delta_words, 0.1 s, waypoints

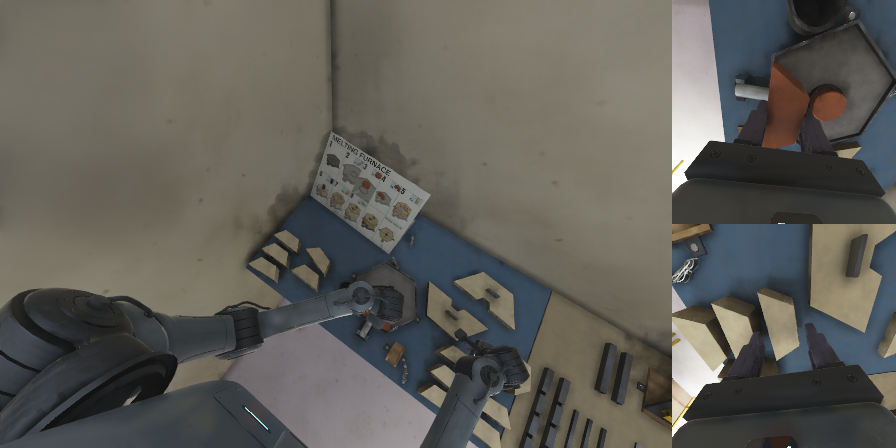R 395 882 -51, 0 100 0, 60 0 80, 58. L 132 868 80, 0 100 0, 58 0 81, 45. Base. Camera 973, 0 91 41, 100 0 0

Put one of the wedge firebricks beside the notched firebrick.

R down 4 ccw 1 L right 0 tipaway 0 close 12 B500500500
